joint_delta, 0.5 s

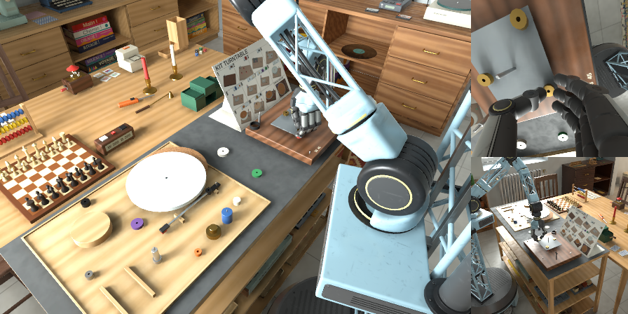R joints 16 50 -57 122 65 45 107, 325 -484 917, 1 -3 -100, -73 69 -3, 11, tips 0 -17 173, 30 16 178, 0 17 178, -30 17 179. Torso joints 557. Base. Camera 223 590 1709, 25 -70 -67, -95 -32 -1

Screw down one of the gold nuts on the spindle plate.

R536453554501443453168501t500499503i500500500m500499501r500500500 T501 B500500500
